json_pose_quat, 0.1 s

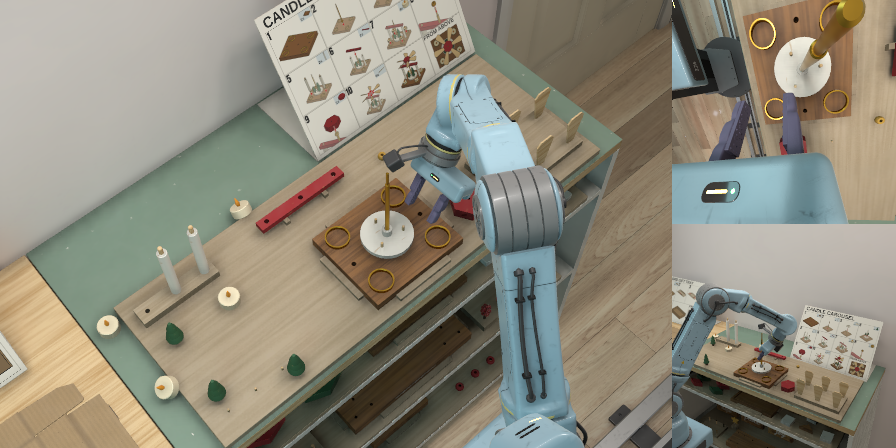R 491 -158 150, -1 52 -86, 100 3 1, 40. Base. Camera -111 452 1400, 44 -32 -84, -65 -76 -5
{"arm": {"position": [0.491, -0.158, 0.150], "rotation": [0.189, -0.669, -0.693, -0.191], "gripper": 0.040}, "base": [0.000, 0.000, 0.000]}

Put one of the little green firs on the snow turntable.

{"arm": {"position": [0.456, -0.114, 0.150], "rotation": [0.180, -0.663, -0.705, -0.176], "gripper": 0.042}}
